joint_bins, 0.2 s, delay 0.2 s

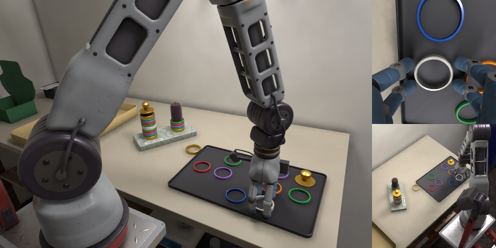R joints 40 34 128 0 19 -46, 608 -274 21, -1 0 -100, 99 11 -1, 54, tips 19 -35 146, 18 35 147, -18 35 147, -18 -35 147. Torso joints 406. Base. Camera 60 -411 524, 75 49 -44, 52 -85 -7

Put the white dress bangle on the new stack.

128 128 128 128 128 128 92 128 132 128 128 124 128 128 123 128 128 133 128 128 128 128 128
